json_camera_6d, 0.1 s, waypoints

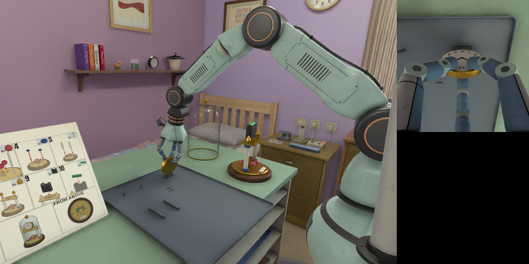R -110 101 945, -18 90 39, 94 4 35, 17, tips 0 -17 146, 14 8 146, -15 8 146. Base. Camera 1298, 3 -96 -27
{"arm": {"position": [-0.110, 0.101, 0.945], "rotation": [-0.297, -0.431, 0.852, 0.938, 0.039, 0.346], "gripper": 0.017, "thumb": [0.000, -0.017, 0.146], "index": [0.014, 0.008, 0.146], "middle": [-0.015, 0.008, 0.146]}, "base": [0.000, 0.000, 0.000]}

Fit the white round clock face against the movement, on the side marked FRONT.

{"arm": {"position": [-0.110, 0.101, 0.945], "rotation": [-0.297, -0.431, 0.852, 0.937, 0.039, 0.346], "gripper": 0.000, "thumb": [0.000, -0.009, 0.143], "index": [0.002, 0.002, 0.140], "middle": [-0.002, 0.001, 0.139]}, "base": [0.001, 0.000, 0.001]}
